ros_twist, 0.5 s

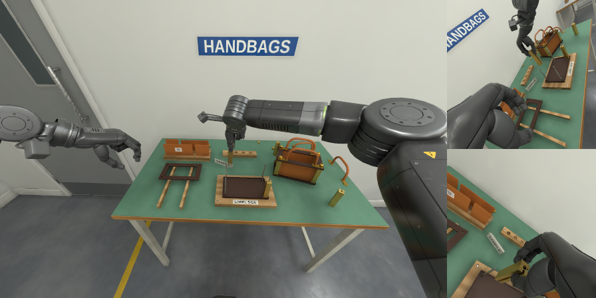R 588 -3 1043, 0 -1 -100, 100 -3 0, 15, tips 16 30 124, 24 61 126, 6 60 126, -10 43 56, -22 42 51. L 422 313 1101, 12 -13 -98, -70 69 -17, 30, tips 15 -24 124, 24 -70 125, 6 -69 125, -10 -40 66, -21 -39 59. Base. Camera 96 7 1410, 79 4 -61, 4 -100 0

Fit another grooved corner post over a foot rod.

right_twist: {linear: {x: 0.012, y: 0.025, z: -0.008}, angular: {x: 0.01, y: 0.00, z: 0.05}}
right_gripper: {position: 0.000}
right_thumb: {thumb_x: 0.000, thumb_y: 0.000, thumb_z: 0.000}
right_index: {index_x: 0.000, index_y: 0.000, index_z: 0.000}
right_middle: {middle_x: 0.000, middle_y: 0.000, middle_z: 0.000}
right_ring: {ring_x: 0.000, ring_y: 0.000, ring_z: 0.000}
right_little: {little_x: 0.000, little_y: 0.000, little_z: 0.000}
left_twist: {linear: {x: 0.000, y: 0.000, z: 0.000}, angular: {x: 0.00, y: 0.00, z: 0.00}}
left_gripper: {position: 0.030}
left_thumb: {thumb_x: 0.000, thumb_y: 0.000, thumb_z: 0.000}
left_index: {index_x: 0.000, index_y: 0.000, index_z: 0.000}
left_middle: {middle_x: 0.000, middle_y: 0.000, middle_z: 0.000}
left_ring: {ring_x: 0.000, ring_y: 0.000, ring_z: 0.000}
left_little: {little_x: 0.000, little_y: 0.000, little_z: 0.000}
cmd_vel: {linear: {x: 0.000, y: 0.000}, angular: {z: 0.000}}
